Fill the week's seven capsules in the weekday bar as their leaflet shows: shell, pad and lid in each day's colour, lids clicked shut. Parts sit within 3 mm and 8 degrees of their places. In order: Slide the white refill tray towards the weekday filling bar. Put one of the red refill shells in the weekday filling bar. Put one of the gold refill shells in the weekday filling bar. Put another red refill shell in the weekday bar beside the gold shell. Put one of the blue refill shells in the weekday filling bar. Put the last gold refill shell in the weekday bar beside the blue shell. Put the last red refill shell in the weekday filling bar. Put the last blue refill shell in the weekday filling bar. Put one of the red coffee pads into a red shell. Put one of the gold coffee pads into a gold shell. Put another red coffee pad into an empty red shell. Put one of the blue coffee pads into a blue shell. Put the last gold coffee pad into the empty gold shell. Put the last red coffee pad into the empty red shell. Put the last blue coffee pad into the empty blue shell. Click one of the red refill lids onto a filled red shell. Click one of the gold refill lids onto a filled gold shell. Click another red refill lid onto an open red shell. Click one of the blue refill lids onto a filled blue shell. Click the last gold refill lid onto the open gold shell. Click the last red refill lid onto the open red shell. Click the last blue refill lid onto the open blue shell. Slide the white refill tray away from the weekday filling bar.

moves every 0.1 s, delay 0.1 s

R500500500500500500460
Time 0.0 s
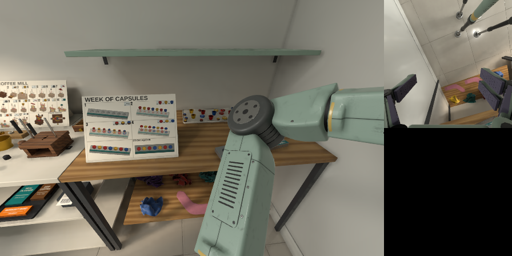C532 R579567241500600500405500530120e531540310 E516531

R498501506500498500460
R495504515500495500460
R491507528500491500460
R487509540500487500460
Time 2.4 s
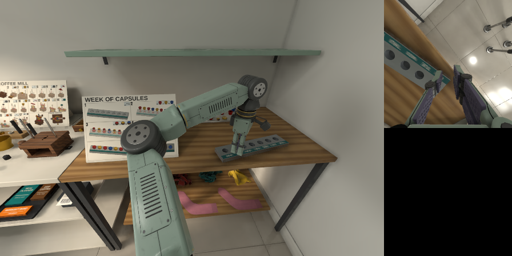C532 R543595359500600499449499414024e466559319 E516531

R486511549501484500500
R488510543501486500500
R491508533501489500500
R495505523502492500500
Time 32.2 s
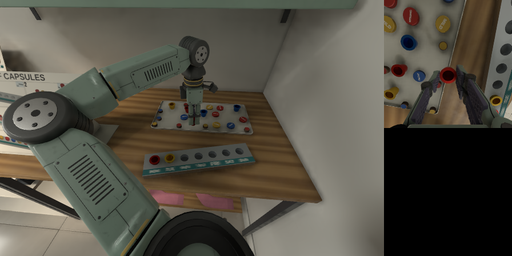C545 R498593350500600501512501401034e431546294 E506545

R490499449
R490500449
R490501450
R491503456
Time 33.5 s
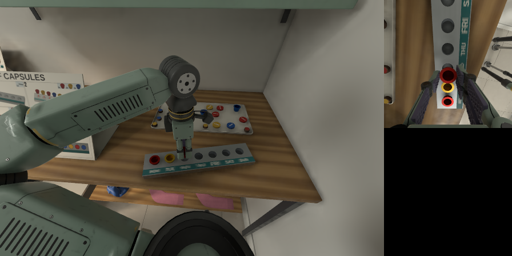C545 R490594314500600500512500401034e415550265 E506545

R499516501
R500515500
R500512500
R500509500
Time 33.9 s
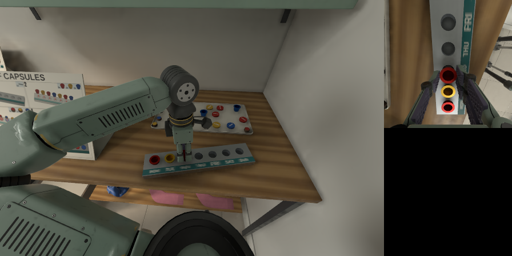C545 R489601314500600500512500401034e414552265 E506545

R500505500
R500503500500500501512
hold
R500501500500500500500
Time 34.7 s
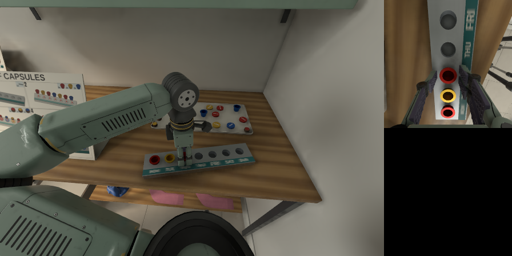C545 R489603314500600500512500401046e414553266 E506545

R501481505
R506477518
R512480533
R515487545
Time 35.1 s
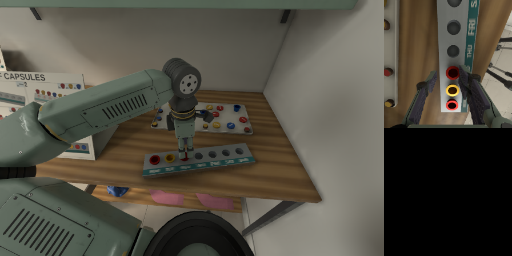C545 R492594322500600500512500401046e418548272 E506545

R516495550
R517499553
R518500554
R518500554
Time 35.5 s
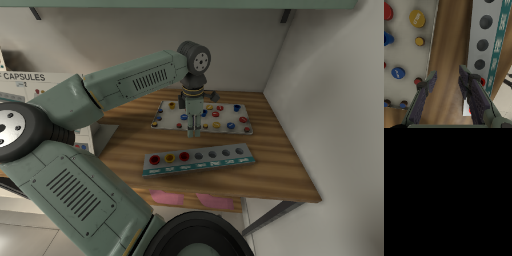C545 R499593343500600499512499401046e429546290 E506545

R518501554
R518501553
R517502552
R515504547
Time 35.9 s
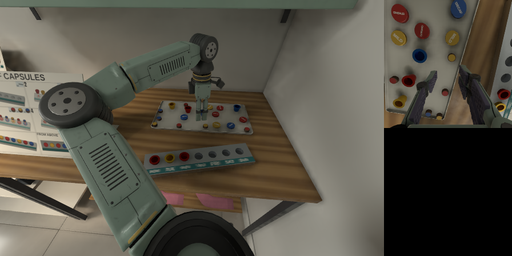C545 R507593366500600499512499401046e443547305 E506545

R513506540
R509507529
R506507517
R502505508
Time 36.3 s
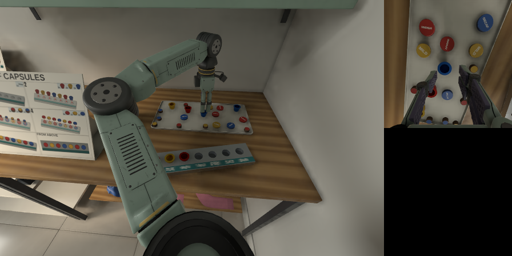C545 R512595378500600499512499401046e452549313 E506545

hold
hold
hold
R500505500
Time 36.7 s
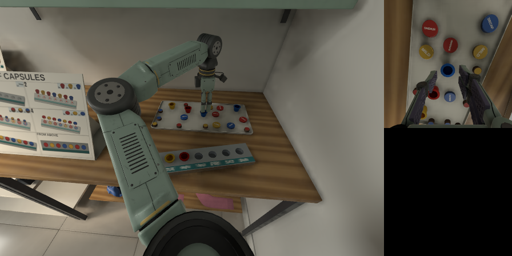C545 R512596379500600500512500401046e452549313 E506545

R500510500
R500513500
R500512500
R500510500
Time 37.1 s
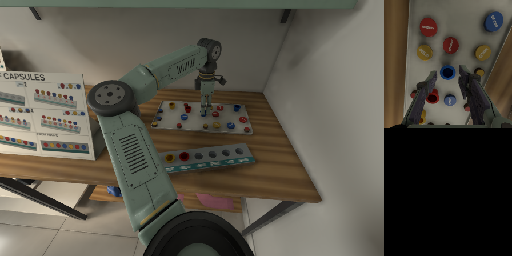C545 R512601379500600500512500401046e451551314 E506545

R500508500
R500505500
hold
hold
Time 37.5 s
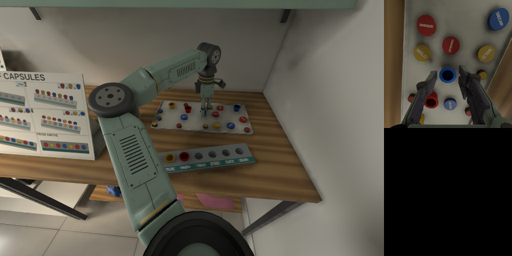C545 R512603379500600500512500401046e450552314 E506545

R500500500500500500460
R500500500500500500460
R500500500500500500460
R500500500500500500461
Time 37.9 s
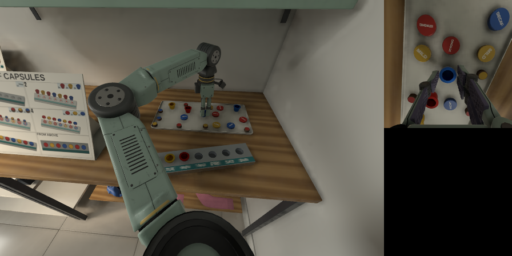C545 R512603379500600500512500401035e450552314 E506545

hold
hold
hold
hold
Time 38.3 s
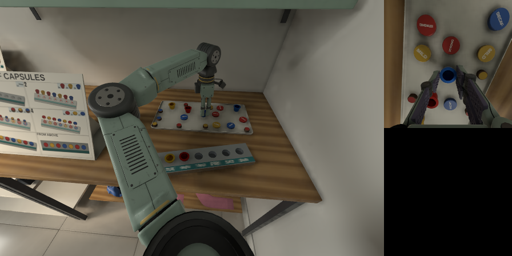C545 R512603379500600500512500401034e450552314 E506545

R500492499
R499484497
R498476486
R496475473
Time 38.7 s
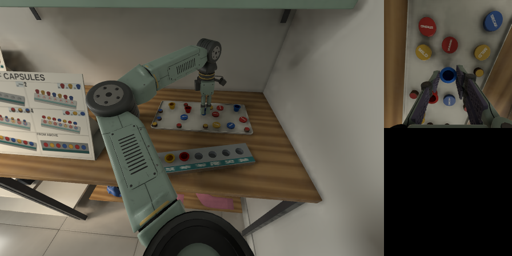C545 R512597377500600500512500401034e450549312 E506545

R494481460
R493492452
R493498447e472491469
R493500446
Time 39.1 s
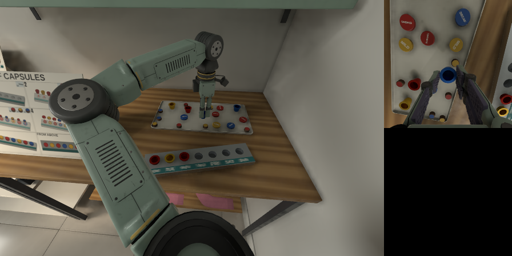C545 R509592358500600501512501401034e439544301 E506545

R493500445
R493500445
R493501446
R493502446
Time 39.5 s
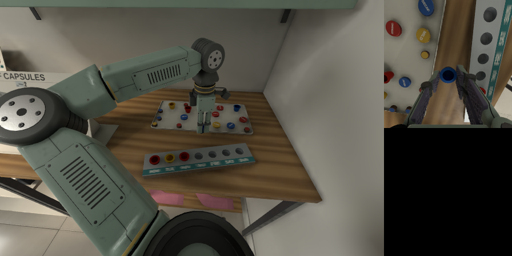C545 R505592335500600501512501401034e429543287 E506545

R493502453
R495503460
R496505471
R498505483
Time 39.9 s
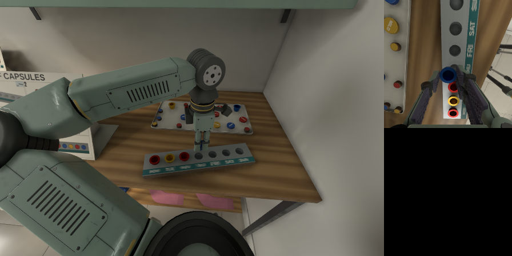C545 R503593318500600501512501401034e423544278 E506545

R499503492
R500501497
hold
hold
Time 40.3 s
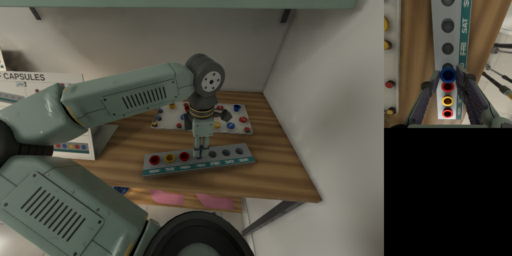C545 R502594316500600500512500401034e422544277 E506545

R500506501
R500513501
R500516501
R500515500
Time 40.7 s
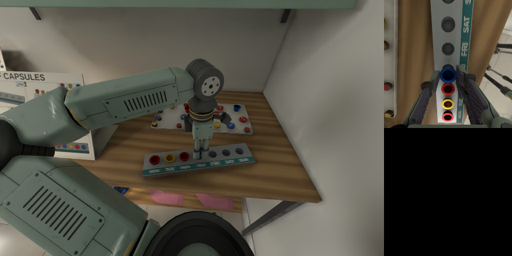C545 R502598316500600500512500401034e421546277 E506545

R500512500
R500509500
R500505500
R500502500500500500512
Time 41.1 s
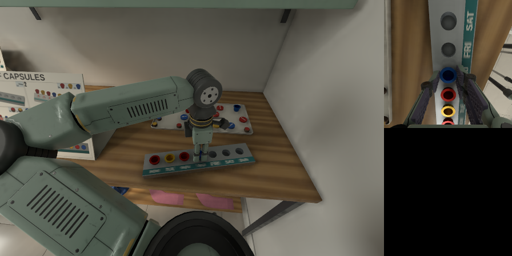C545 R502602316500600500512500401034e421548278 E506545

R500501500
hold
hold
hold
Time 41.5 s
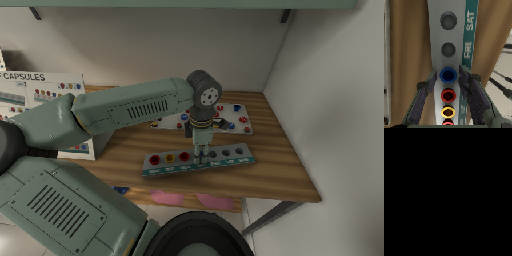C545 R502603316500600500512500401047e421548278 E506545

hold
R499492501
R498483504
R494478515
R489479528
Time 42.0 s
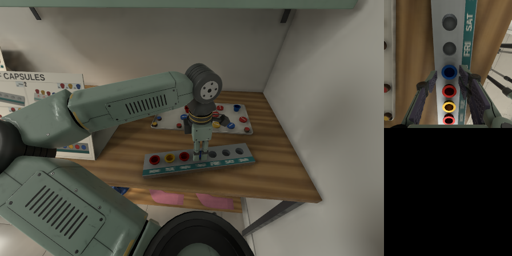C545 R501597319500600500512500401046e421546278 E506545

R484486540
R482494546
R481499548
R480500549
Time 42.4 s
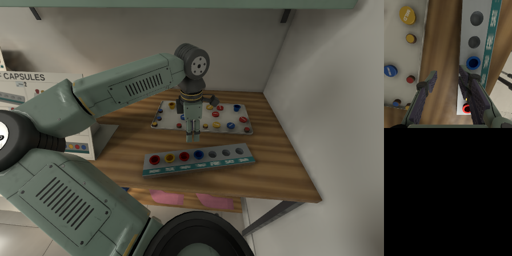C545 R494593337500600499512499401046e424547283 E506545

R480501549
R480501549
R480501549
R480500549
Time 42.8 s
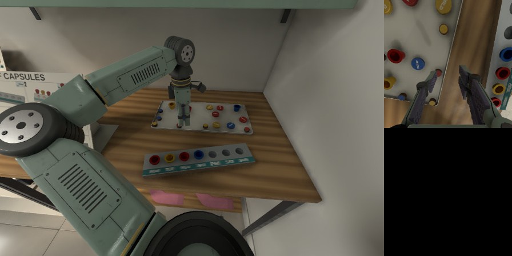C545 R486593358500600499512499401046e428550291 E506545

R480500550
R480501549
R481501548
R481502549
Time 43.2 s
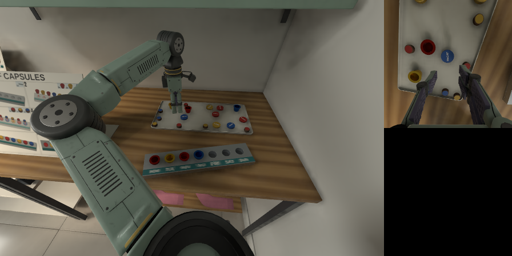C545 R478593379501600499512499401046e436552302 E506545

R483504543
R486506535
R490506525
R494507516
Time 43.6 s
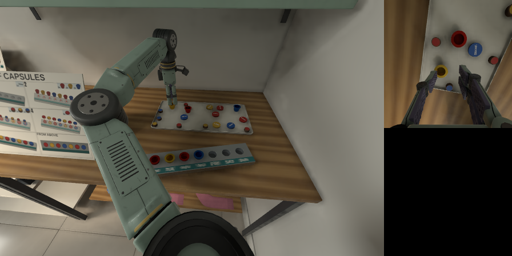C545 R472595394501600499512499401046e445554310 E506545

R497504507
R499502503
R500500501
hold
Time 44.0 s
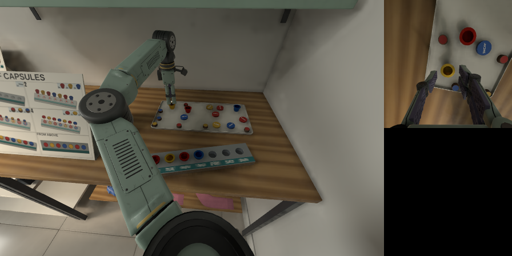C545 R472596396500600500512500401046e446555311 E506545

hold
hold
R500505500
R499510500
R499513500
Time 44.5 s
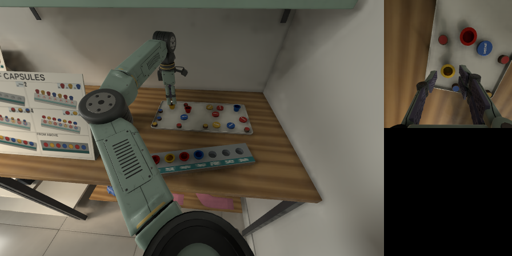C545 R471598396500600500512500401046e445556311 E506545

R500512500
R500510500
R500507500
R500504500
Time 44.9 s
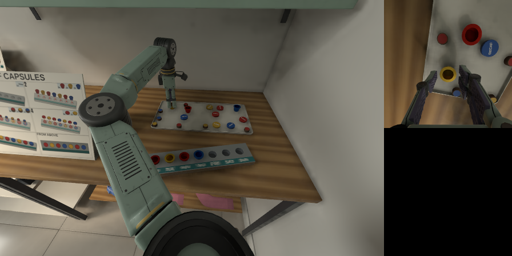C545 R471602396500600500512500401047e444558311 E506545

R500502500
hold
R500501500500500500460
R500500500500500500460
R500500500500500500460
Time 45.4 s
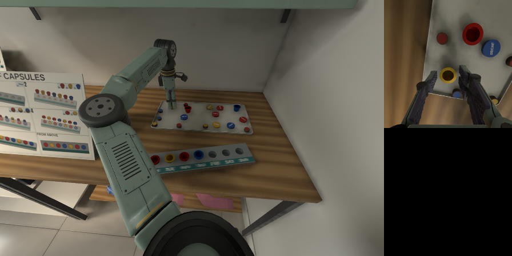C545 R471603396500600500512500401047e444558311 E506545

hold
hold
hold
R500500500500500500460
R500500500500500500462
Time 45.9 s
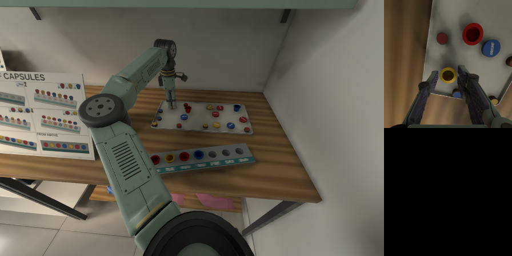C545 R471603396500600500512500401035e444558311 E506545

hold
hold
hold
hold
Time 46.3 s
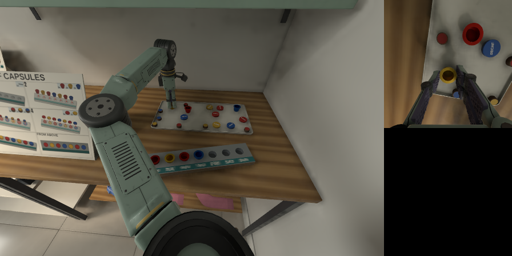C545 R471603396500600500512500401034e444558311 E506545

R500491499
R502483497
R508475487
R515475475
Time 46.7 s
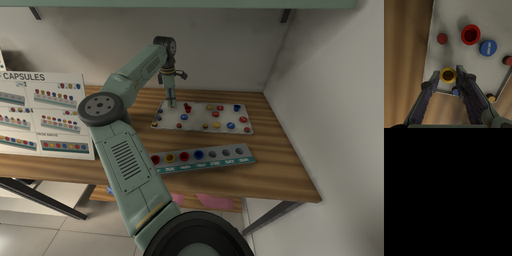C545 R472598395500600500512500401034e444555310 E506545

R521482463
R525492456
R527498453
R529500451
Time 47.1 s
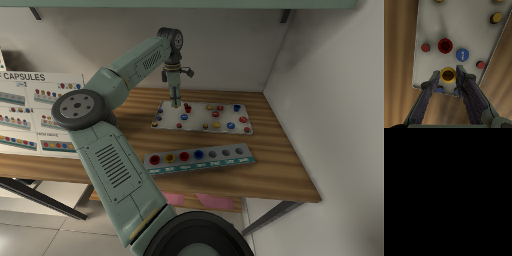C545 R481592378499600501512501401034e435550301 E506545

R529500451
R529500451
R528500453
R528500452e493491485
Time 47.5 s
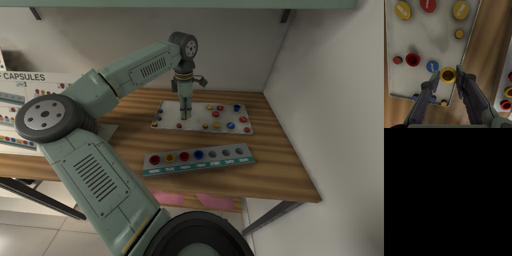C545 R493592358499600501512501401034e430548293 E506545

R528500452
R528500452
R528501452
R528501453
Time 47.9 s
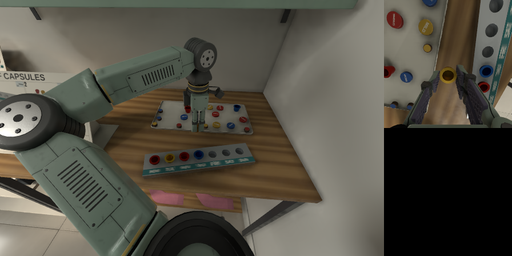C545 R504592337499600501512501401034e429544288 E506545

R525502457e501505505
R521503464e501511510
R515505475
R511505484
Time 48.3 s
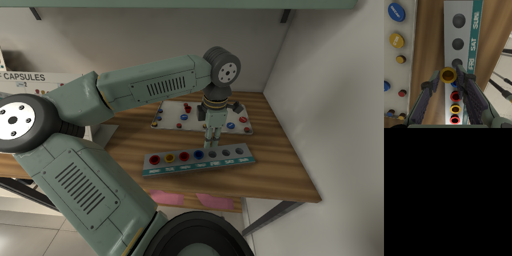C545 R514593320500600501512501401034e430545290 E506545

R505503492
hold
hold
hold
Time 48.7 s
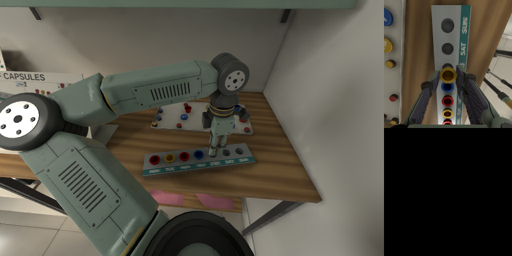C545 R515594317500600500512500401034e430545291 E506545

R500506501
R500513501
R500516501
R500515500
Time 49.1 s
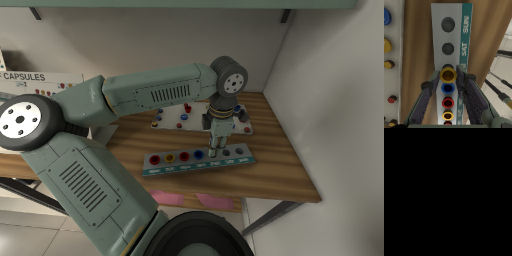C545 R515598318500600500512500401034e429547291 E506545

R500512500
R500509500
R500505500
R500502500500500500512
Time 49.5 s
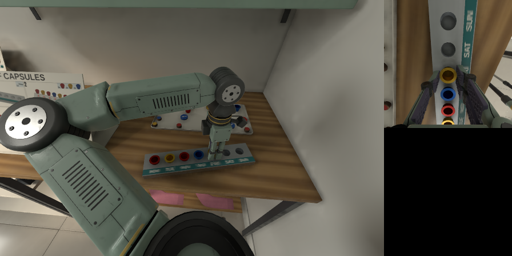C545 R515602318500600500512500401034e429548292 E506545

hold
hold
hold
hold
